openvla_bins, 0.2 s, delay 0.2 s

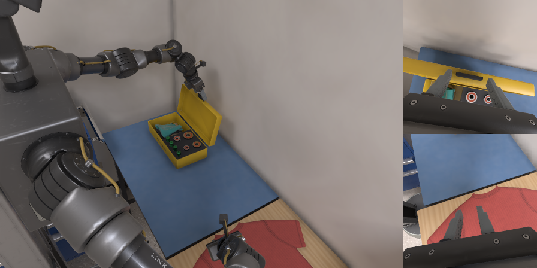R 64 363 991, -12 20 97, 92 -34 18, 30. L -5 -201 1471, 32 57 76, 51 57 -64, 74. Base. Camera 1072, 3 -76 -65

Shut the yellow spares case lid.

128 128 128 128 128 128 70 129 130 131 128 128 128 170 128 128 128
